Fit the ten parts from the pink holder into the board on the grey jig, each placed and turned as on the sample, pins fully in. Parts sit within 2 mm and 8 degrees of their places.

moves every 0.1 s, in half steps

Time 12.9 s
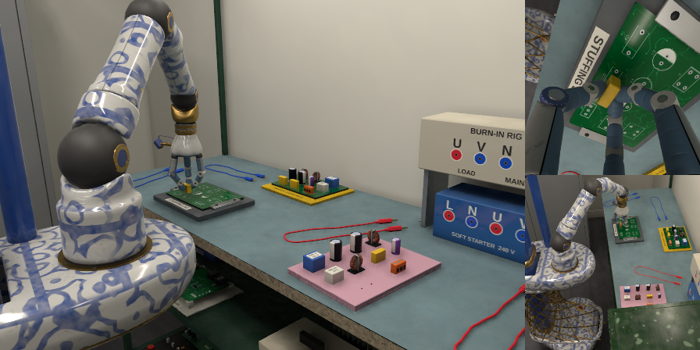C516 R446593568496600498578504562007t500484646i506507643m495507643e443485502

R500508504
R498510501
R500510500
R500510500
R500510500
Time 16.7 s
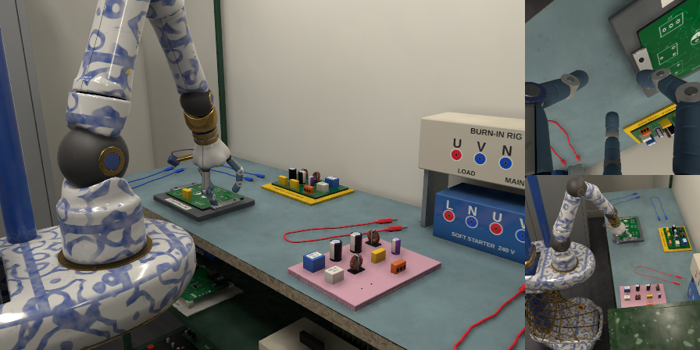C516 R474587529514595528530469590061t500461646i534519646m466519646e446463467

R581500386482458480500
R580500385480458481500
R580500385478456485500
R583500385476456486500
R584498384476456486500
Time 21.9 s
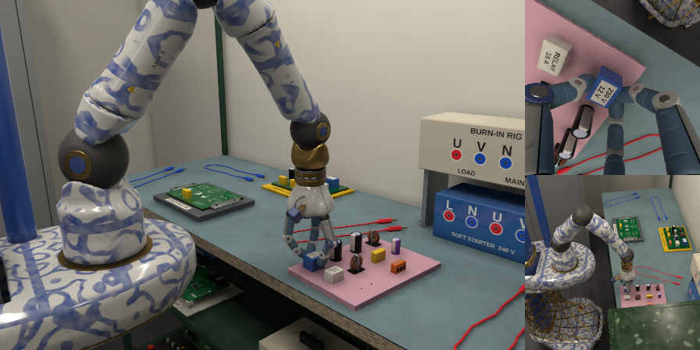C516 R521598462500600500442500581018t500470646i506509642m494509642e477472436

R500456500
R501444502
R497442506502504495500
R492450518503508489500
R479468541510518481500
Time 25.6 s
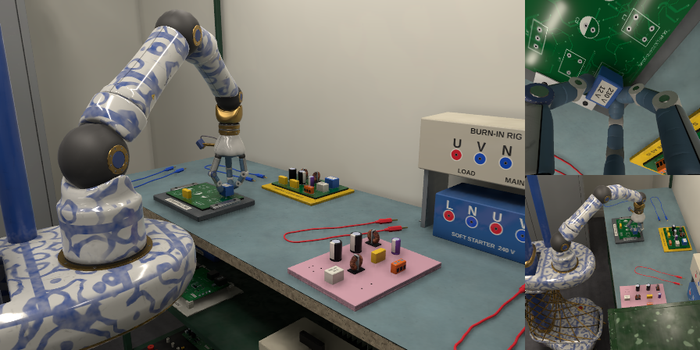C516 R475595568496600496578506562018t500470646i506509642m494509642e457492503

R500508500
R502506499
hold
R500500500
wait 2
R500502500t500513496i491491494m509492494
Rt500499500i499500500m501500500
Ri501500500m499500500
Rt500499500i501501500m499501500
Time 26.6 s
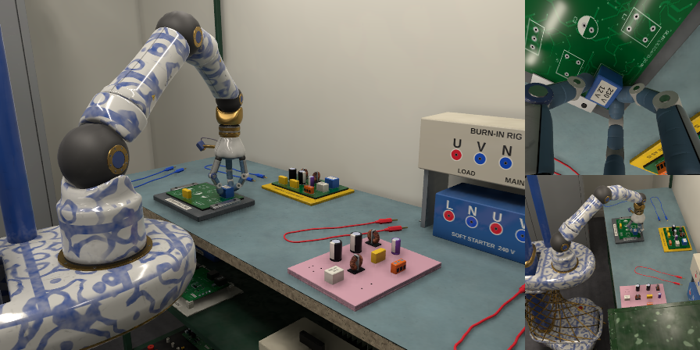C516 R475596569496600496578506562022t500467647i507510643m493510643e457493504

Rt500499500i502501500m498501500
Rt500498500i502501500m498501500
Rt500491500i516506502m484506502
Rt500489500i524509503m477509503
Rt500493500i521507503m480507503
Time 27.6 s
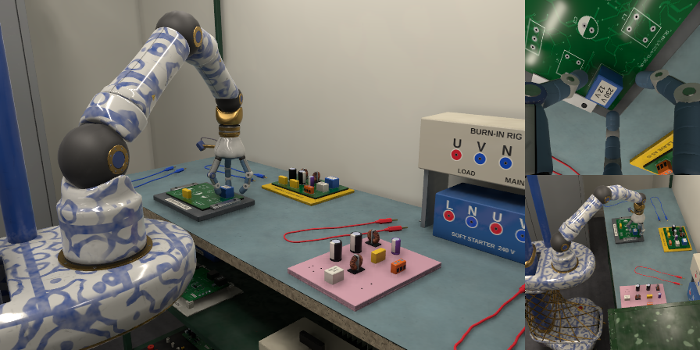C516 R475595569496600496578505562059t500461647i532519647m468519646e457493503

R503470496502498499500t500505500i496497500m505497500
R505458493507498496500t500510500i491494500m510494500e501468472
R515458478518498492500t500512500i490494500m510494500
R530470456531494485500t500504499i495497499m504498499
R548484430536492478500t500512496i485492494m513492495
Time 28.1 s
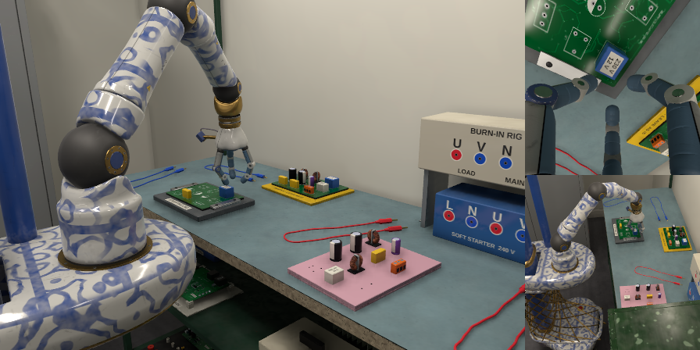C516 R480587563504599512576489564038t500472646i523513646m477513646e456482493

R565492407533488473500t500501500i499499500m501500500
R576498394525486475500t500508498i492495497m508495497
R581500391512486480500t500497502i504502503m497502503
R584500391497488483500t500502499i497498499m503498499
R584500391490488487500t500497501i504503502m496502502
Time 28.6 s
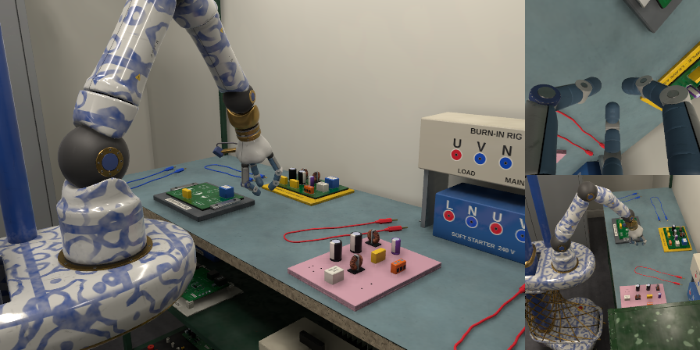C516 R501586536520594527563467570026t500478645i518510645m482510645e457469473

R584500391489488488500t500498501
R586500391487488489500
R585500393487486489500t500499501i502501501m498501501
R585500393485488490500
R585500393484488493500
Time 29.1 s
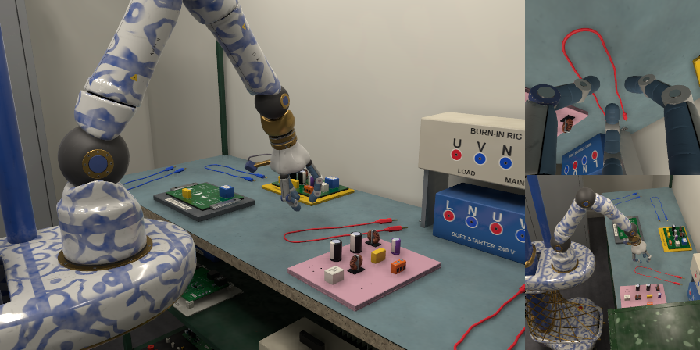C516 R523586507526595519551470580033t500475647i521512647m479512647e464468460

R587498392482486496500
R586498395481486506500
R582500401477488520500
R573504413477490529500
R557514434483490530500
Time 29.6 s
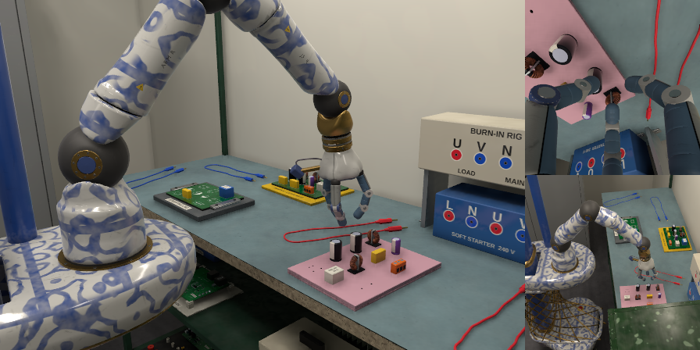C516 R544587481511599504544492589033t500475647i521512647m479512647e478474449

R538518458489494525500
R521516479493498516500
R508510493
R499506498498500501500
hold
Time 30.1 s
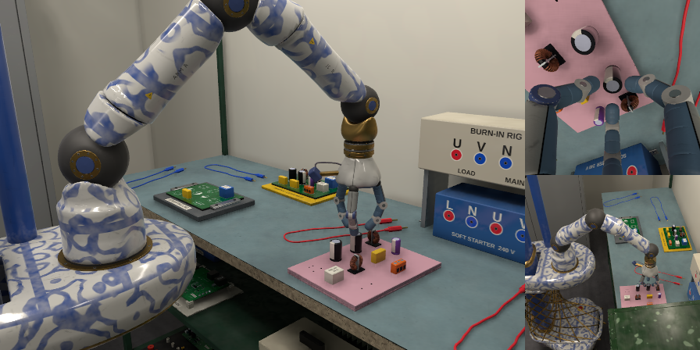C516 R547590477500600500543500590033t500475647i521512647m479512647e487481448

hold
hold
R500504500500498500500
R500510500500496500500
R500518500
R497524499
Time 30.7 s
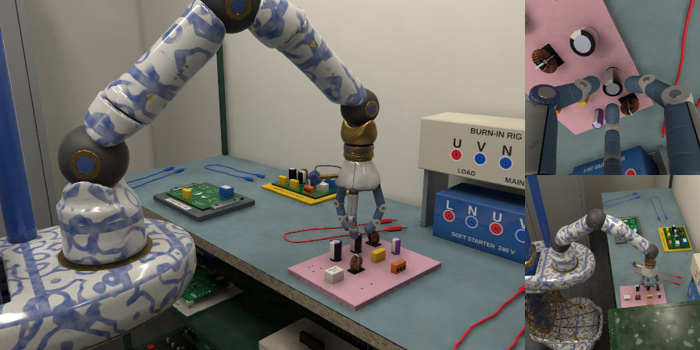C516 R547592477500600500541500591033t500475647i521512647m479512647e488482448

R498522501
R500516500t500503500i497498500m503499500
R500508500t500505500i496497500m505498500
R500504500t500505500i495497500
R500502500t500505500i495497500m505497500
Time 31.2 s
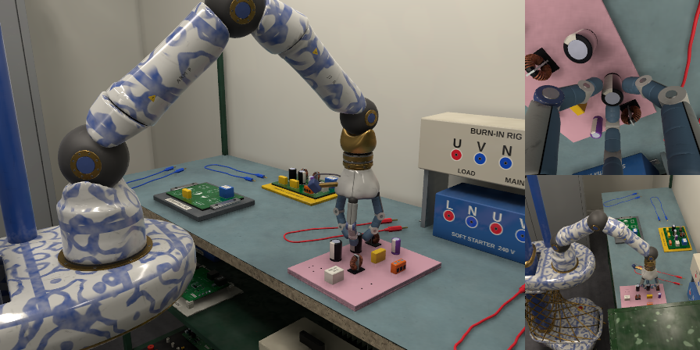C516 R547596477500600500541500591025t500480647i518510647m482511647e489484448

Rt500505500i495497500m504497500
Rt500501499i498499499m501499499
Rt500509495i488493493m512493493
R500500500t500518490i478487485m522487485
R500490500t500523487i472484480m528484480
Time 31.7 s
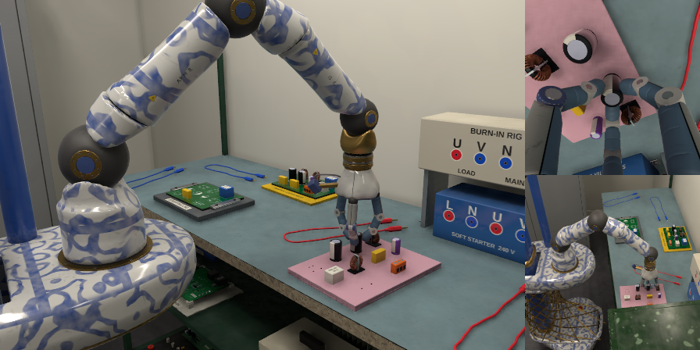C516 R547596477500600500541500591019t500482646i515508646m485509646e489484448

R500476500
R500458500
R498444501
R495440503502500495500
R489448509506504485500
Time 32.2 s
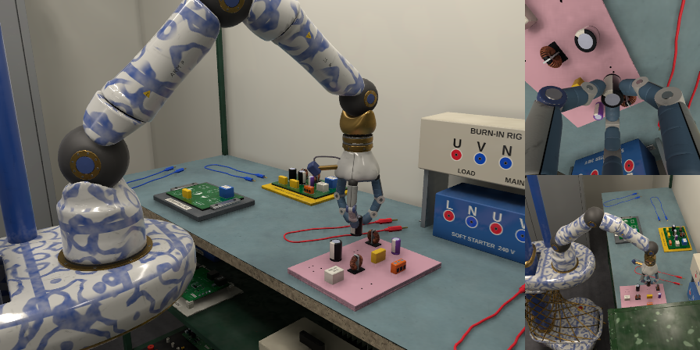C516 R546585477502600500541499591018t500483645i515508646m485509646e484478447

R474468524511510475500
R458486539515516469500
R439496559520524470500
R425498574525530479500
R412500585523534492500
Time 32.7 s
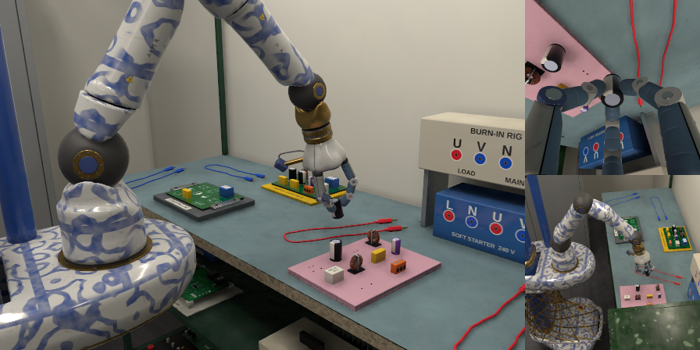C516 R535581490526596512553475581018t500483645i515508646m485509646e466467451

R408500595521534504500
R408500597520536512500
R408500597519536514500
R408500597519536517500
R406500598519536517500
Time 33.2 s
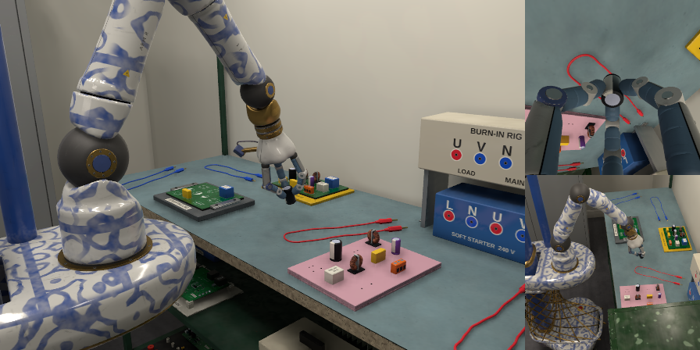C516 R511581515524595521578468555018t500483645i515508646m485509646e455464461

R406500598517536518500
R408500597517536518500
R407500600516536521500
R407498600516536521500
R406500598514536522500
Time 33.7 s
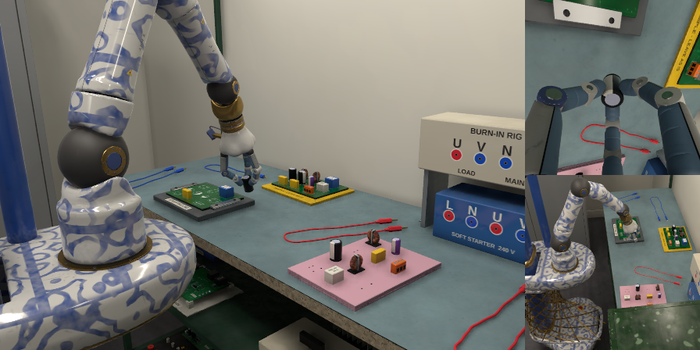C516 R486581541516595528595477522018t500483645i515508646m485509646e448466472

R406500598513536520500
R408500597512536521500
R409500599512536521500e474522551
R410500598507536521500e474528556
R411500595498536522500t500521489m528486482e471536562
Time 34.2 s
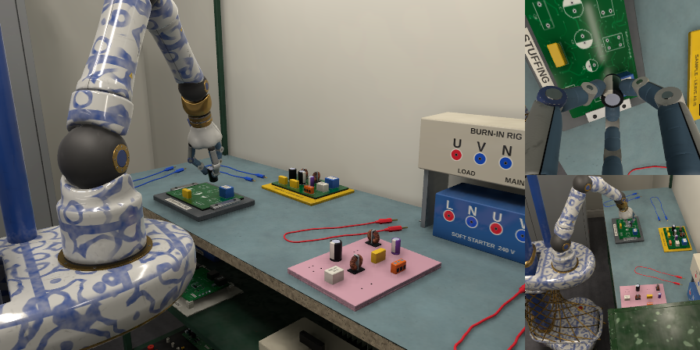C516 R461581567509594532599495488018t500483645i515508646m485509646e440471486

R421498588484532520500
R432500579470528517500
R451510560464522513500
R465520540465514508500
R482530521477508504500
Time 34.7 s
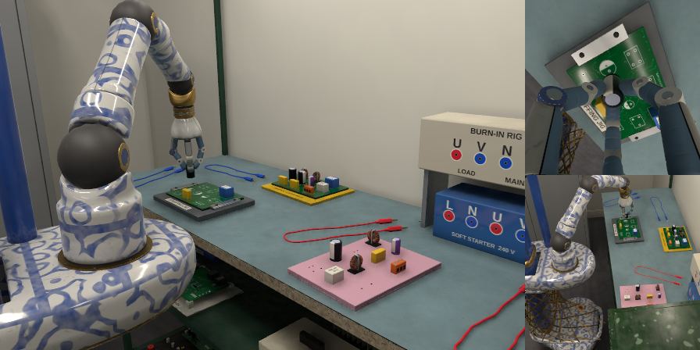C516 R445583584501600506594501465018t500483646i515508646m485509646e434489506

R491536509488504502500
R499532503
R503522501
R502510499
R500502500
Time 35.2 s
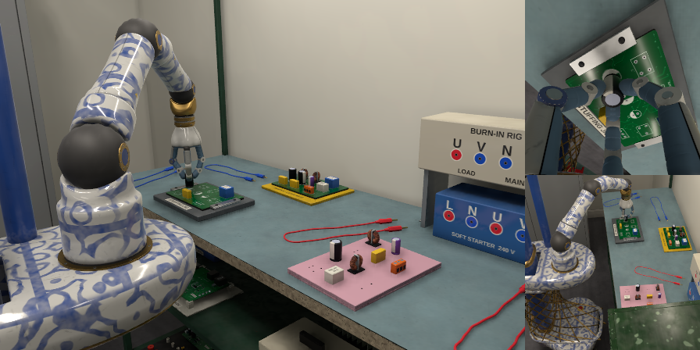C516 R444590585500600500593500464018t500483646i515508646m485509646e434495511

hold
hold
R499502498
R497506499501500497500
R497508499i472485480m527485481
R499508498
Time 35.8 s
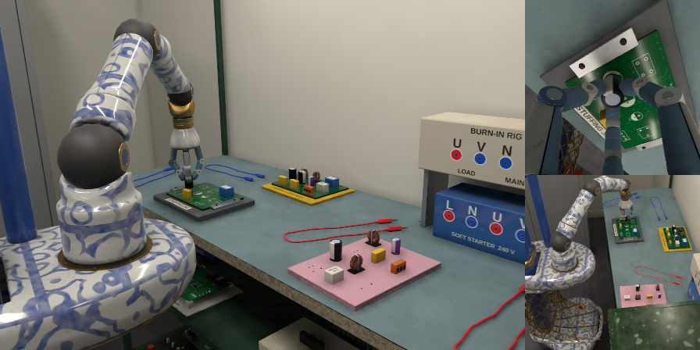C516 R443592585501600501593499464018t500483646i515508646m485509646e433495511

R502508499
R500508500
R500506500
R500504500
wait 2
Rt500511495i485492492m515492492
Rt500499500i499500500m501500500
Ri501500500m499500500
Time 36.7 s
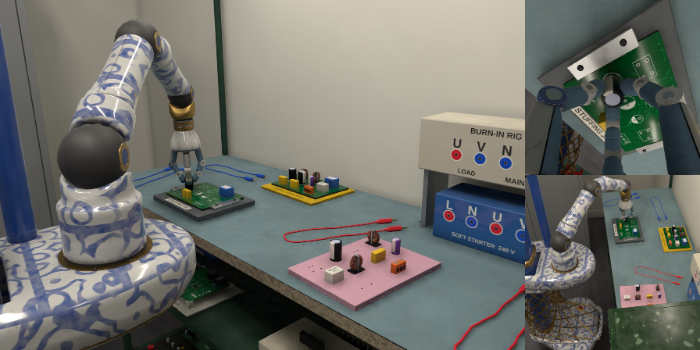C516 R443593585501600501593499464020t500482646i515509646m484510646e433496512

Rt500499500i501501500m499501500
Rt500498500i501501500m499501500
Rt500498500i502501500m498501500
Rt500496500i503502500m497502500
Rt500498500
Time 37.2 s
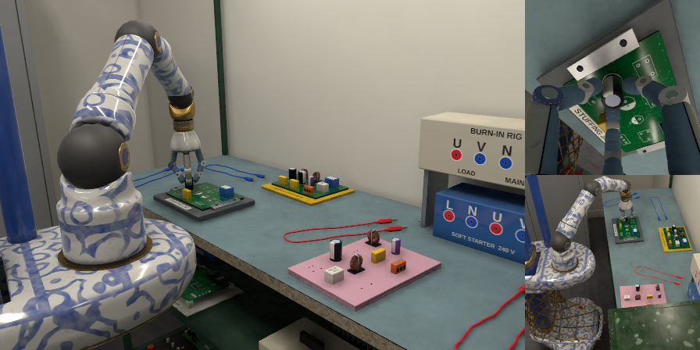C516 R443593585501600501593499464028t500478646i519511646m481512646e433496512

Rt500498500i503501500m498501500
Rt500498500i502501500
R500492500m499500500
R500482500
R501468497502500499500
R504456495506498499500i499500500
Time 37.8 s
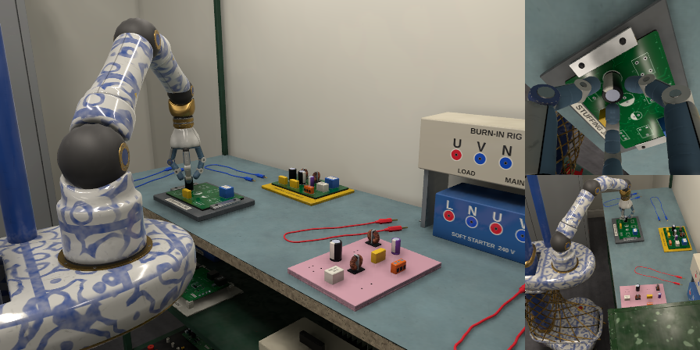C516 R443590585501600501593499464032t500476646i521512647m479512646e433494511

R514456488517496497500
R527470474530494497500
R545484454537488493500
R565494436537484488500
R584498421528480484500
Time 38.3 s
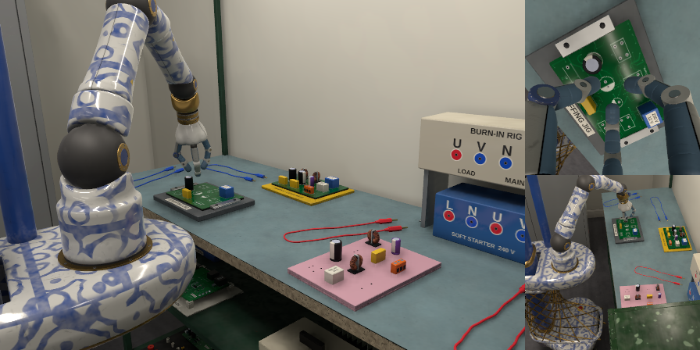C516 R453583577505596527596503472032t500476646i520512646m479512646e436477495

R595500412513478482500
R601500410499478482500
R605500409493478483500
R607500408490476483500
R607500408489476484500
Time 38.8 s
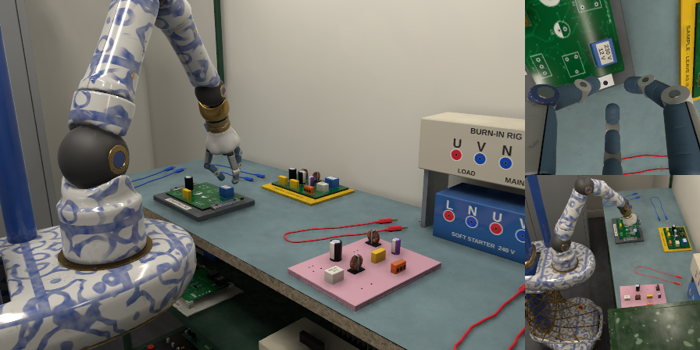C516 R480583554514594532599488492032t500476646i520512646m479512646e447469480

R604500408489478484500
R606500407486478483500
R605500409486476483500
R605500409487476484500
R607500408485478485500
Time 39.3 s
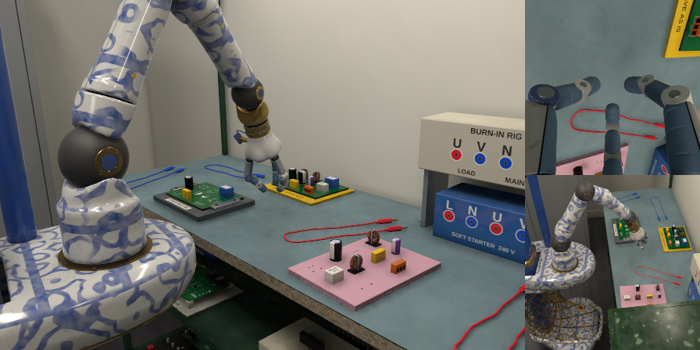C516 R508583530522594525595474515032t500476646i520512646m479512646e457467469

R607498408485478485500
R607500408485478485500
R607500408485476485500
R605500409484476488500
R605500409482478492500
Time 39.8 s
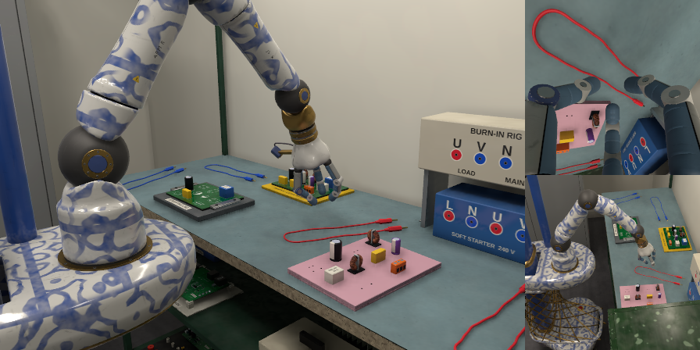C516 R536583506528594518586467539032t500476646i520512646m479512646e469470459

R601502414479478503500
R592508426477480517500
R575520442477484529500e585564480
R556534457480488534500e586578493
R536536473486492528500
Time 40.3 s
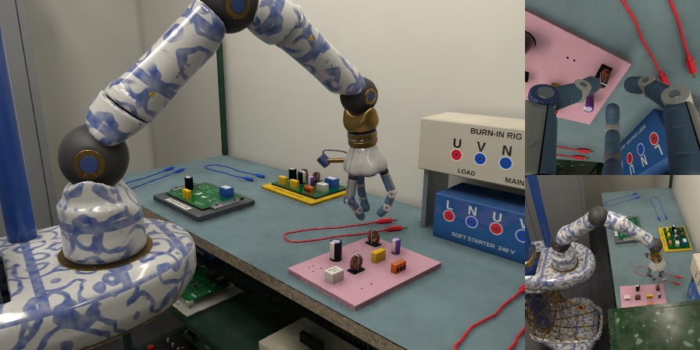C516 R557587487509600504582490557032t500476646i520512646m479512646e489484454

R516530489492496518500
R505516497496500509500
R500506500
hold
hold
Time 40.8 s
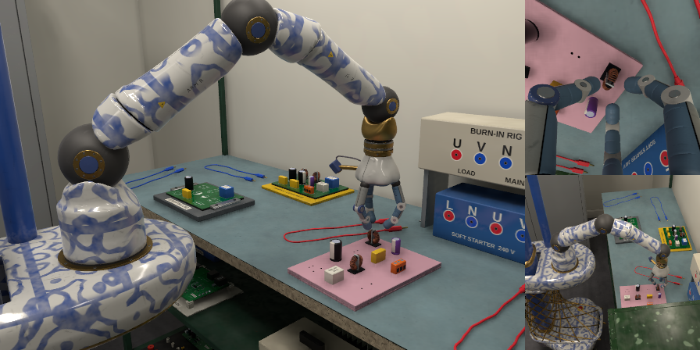C516 R559592486500600500581500558032t500476646i520512646m479512646e494491455

R500500500
R500504500
R500508500
R498516501
R498524501
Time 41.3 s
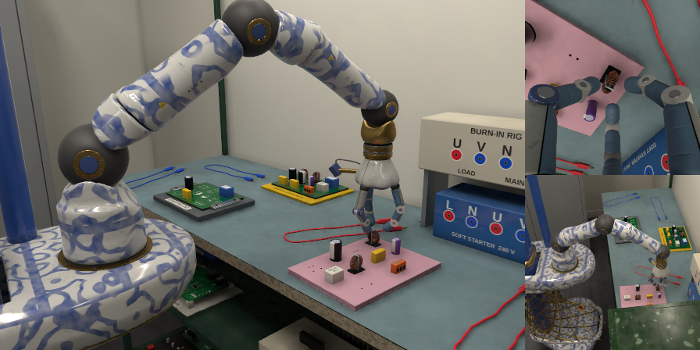C516 R559594486500600500581500558032t500476646i520512646m479512646e495491455

R500526500
R500520500
R500512500t500504500i496497500m504498500
R500508500
Ri496497500m504498500
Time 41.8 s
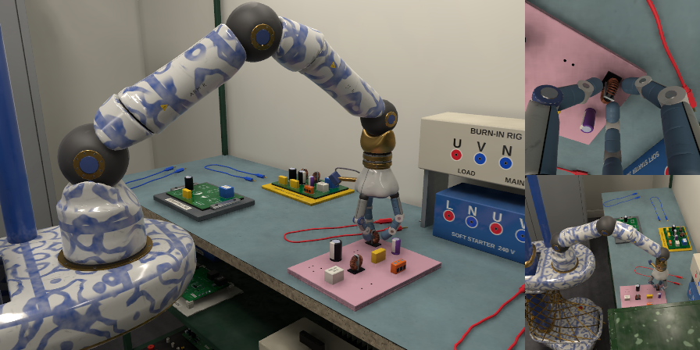C516 R559598486500600500581500558025t500479646i517510647m482511646e496494456

Rt500504501i496497500m504498500
Ri496498500m504498500
Rt500504500i496498500m504497500
Rt500505500i495498500m504497500
Rt500501500i495497500m504497500
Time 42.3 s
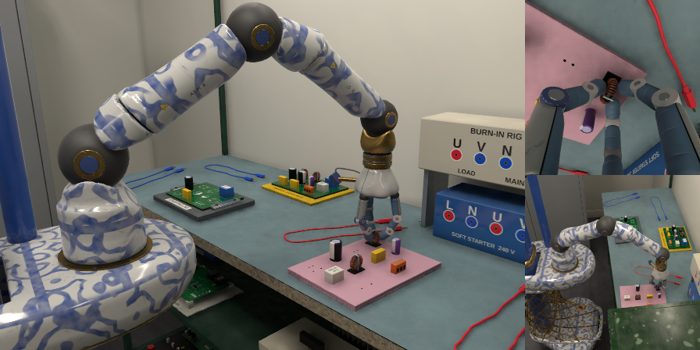C516 R559598486500600500581500558016t500483647i512508647m487508647e496494456

Ri500499500m505497500
Rm505497499
Rm503498499
Rt500511495i487492493m510493494
Rt500520490i476486484m520487486
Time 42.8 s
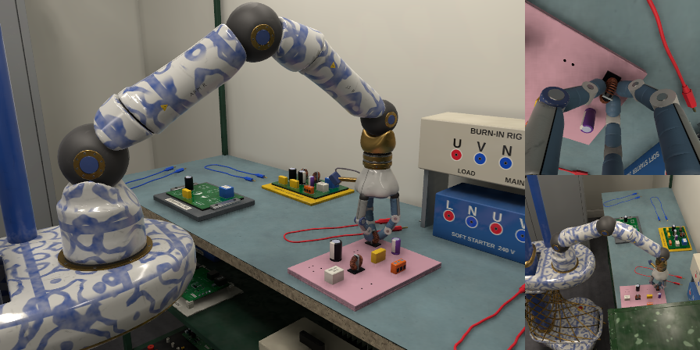C516 R559598486500600500581500558009t500483647i508506646m492507646e496494456

R500494500t500526485i471483477m526483478
R500484500t500524486i476484480m524484479
R500466500t500524486
R500446500501500497500m523484480
R493432504502494492500
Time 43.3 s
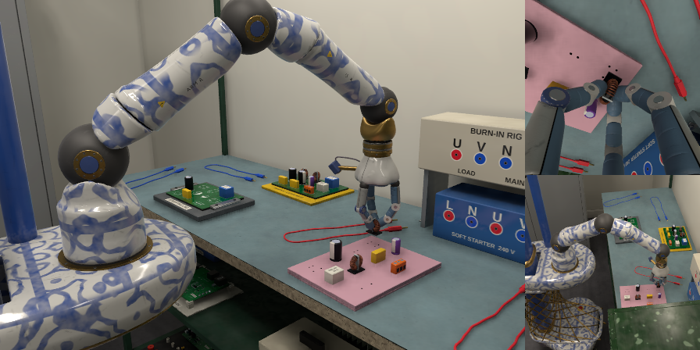C516 R559590486502600500581499558005t500485646i505506644m494506645e494490455

R484430511505488481500
R467444527509476470500
R449468544511460462500
R432486563507444464500
R416494579502432471500
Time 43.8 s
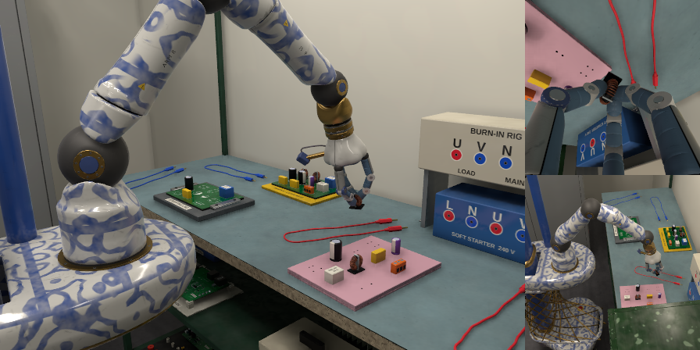C516 R547580497527595512553474581005t500485646i505506644m494506645e477474453

R406500589494424481500
R401500594488418486500
R400500597485416490500
R400500597485416490500
R400500597485418490500
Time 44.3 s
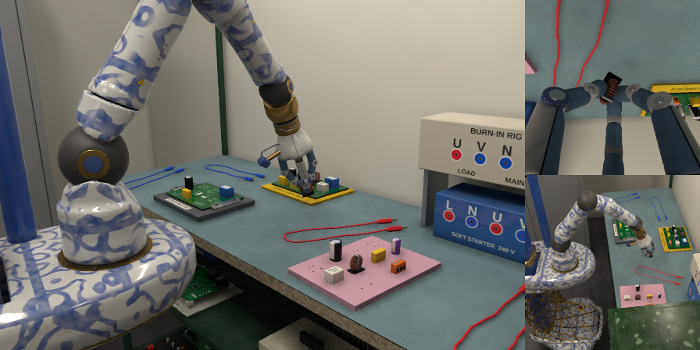C516 R522580522526594522481483597005t500485646i505506644m494506645e468469458

R401500598487418489500
R400500597489418488500
R400500597489416488500
R400500597490416487500e512518534
R401500598491416484500e515524540
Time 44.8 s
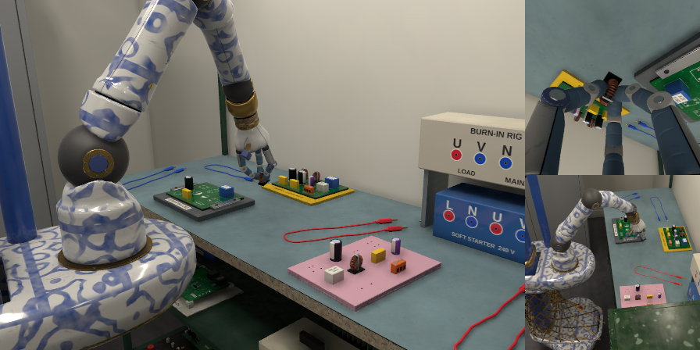C516 R495581548518594528418499557005t500485646i505506644m494506645e468472466

R403500597493418483500
R401498598495418482500
R400500599495418482500
R400500597495418482500
R404500595489420484500
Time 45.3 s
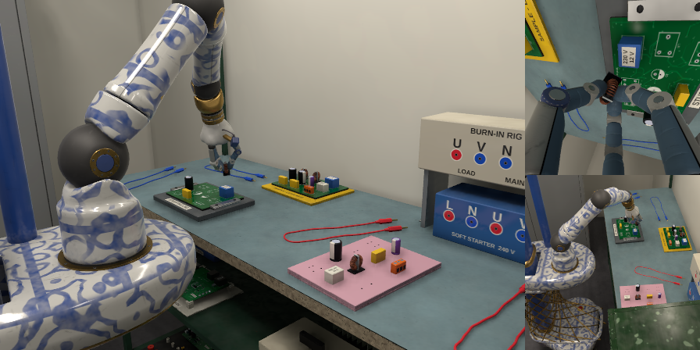C516 R469581574510594532402516486005t500485646i505506644m494506645e471481481

R413498590480426488500
R426498580468436492500
R442500564462448498500
R458512544463464500500
R477526524473480501500
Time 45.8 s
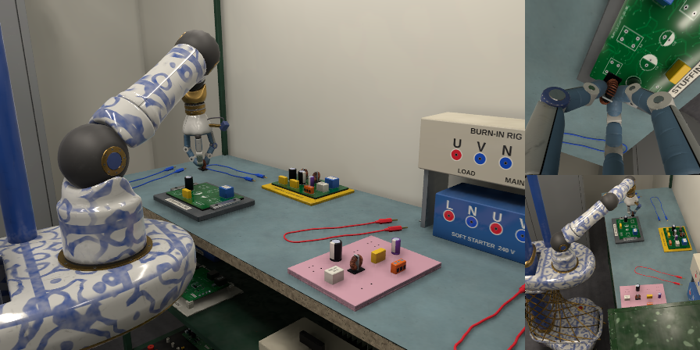C516 R454581589503600509419508441005t500485646i505506644m494506645e465502506

R491540512485490502500
R497546504
R500542500
R502532499
R502518499
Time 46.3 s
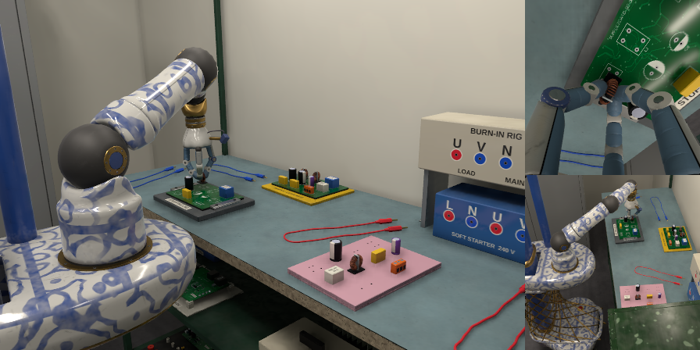C516 R452593590502600502422503437005t500485646i505506644m494506645e463511511

R500506500
hold
hold
hold
R502500499502500499500
R503502498503500498500
